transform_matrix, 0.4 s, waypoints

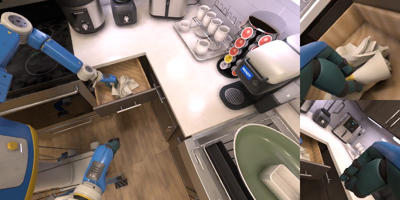R 448 -56 1123, 24 35 -91, 51 75 42, 0, tips 9 42 120, 22 46 124, 3 52 126. L 458 406 799, 6 0 -100, -100 -7 -6, 5, tips 15 -30 126, 21 -51 126, 4 -50 127. Base. Camera 552 -143 1609, 13 42 -90, 96 -28 0
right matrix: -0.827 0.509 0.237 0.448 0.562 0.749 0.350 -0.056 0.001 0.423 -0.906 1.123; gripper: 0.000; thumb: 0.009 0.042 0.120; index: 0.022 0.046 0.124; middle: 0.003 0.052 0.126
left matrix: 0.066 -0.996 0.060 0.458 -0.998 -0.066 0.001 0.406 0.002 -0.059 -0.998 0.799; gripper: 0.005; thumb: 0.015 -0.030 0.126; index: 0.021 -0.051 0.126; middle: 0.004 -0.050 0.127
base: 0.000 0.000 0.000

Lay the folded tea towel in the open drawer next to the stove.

right matrix: -0.827 0.509 0.237 0.448 0.562 0.749 0.351 -0.056 0.001 0.423 -0.906 1.123; thumb: 0.008 0.042 0.120; middle: 0.004 0.049 0.125
left matrix: 0.066 -0.998 -0.003 0.417 -0.998 -0.066 -0.007 0.403 0.007 0.003 -1.000 0.788; gripper: 0.000; thumb: 0.020 -0.074 0.104; index: 0.018 -0.023 0.110; middle: 0.006 -0.033 0.116
